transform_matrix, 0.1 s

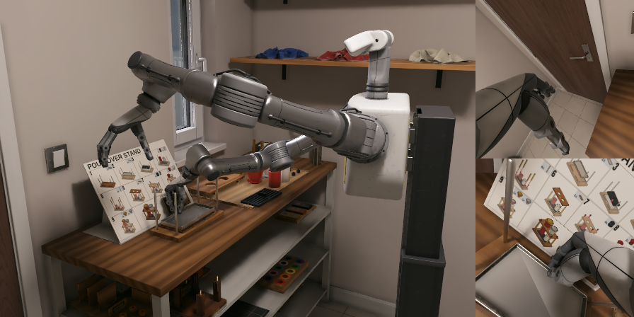R 744 2 908, -10 4 -99, 99 -13 -10, 0, tips 18 44 133, 25 58 135, 6 56 134, -11 47 60. L 677 410 1229, 0 0 -100, -71 -71 1, 104, tips 9 10 133, 25 -112 135, 7 -113 135, -11 -113 131. Base. Camera -7 1432 1564, 32 -91 -27, -94 -33 -1
right matrix: 0.128 0.987 -0.097 0.744 0.991 -0.125 0.035 0.002 0.023 -0.100 -0.995 0.908; gripper: 0.000; thumb: 0.018 0.044 0.133; index: 0.025 0.058 0.135; middle: 0.006 0.056 0.134; ring: -0.011 0.047 0.060
left matrix: 0.707 -0.708 -0.004 0.677 -0.708 -0.707 -0.004 0.410 0.000 0.005 -1.000 1.229; gripper: 0.104; thumb: 0.009 0.010 0.133; index: 0.025 -0.112 0.135; middle: 0.007 -0.113 0.135; ring: -0.011 -0.113 0.131
base: 0.000 0.000 0.000

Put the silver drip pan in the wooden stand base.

right matrix: 0.103 0.990 -0.098 0.742 0.994 -0.099 0.041 0.002 0.031 -0.102 -0.994 0.899; thumb: 0.017 0.086 0.107; index: 0.020 0.035 0.123; middle: 0.005 0.035 0.120
left matrix: 0.707 -0.708 -0.003 0.677 -0.708 -0.707 -0.002 0.410 -0.001 0.004 -1.000 1.229
